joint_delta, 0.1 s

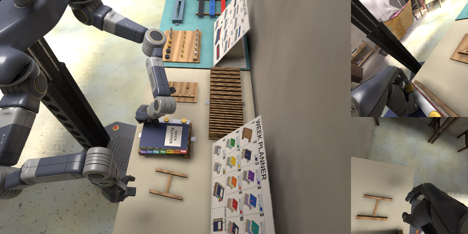R joints 73 74 -80 94 73 -102 128, 444 -366 186, 20 54 -82, -28 -77 -57, 29, tips 14 25 124, 23 68 126, 7 69 125, -10 40 66, -22 39 59. L joints -8 69 -86 51 99 -105 -131, 385 -41 86, 0 0 -100, 98 -21 0, 15, tips 19 -26 106, 17 -67 108, 7 -44 66, -10 -41 59, -22 -41 53. Torso joints 628. Base. Camera 694 -528 956, -19 52 -84, 96 28 -5

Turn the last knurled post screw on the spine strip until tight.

R500500500501500499501499t500500500i500500500m500500500r500500499l500500500 L594466531574519591715501t499500500i500500500m500500506r500501505l501501504
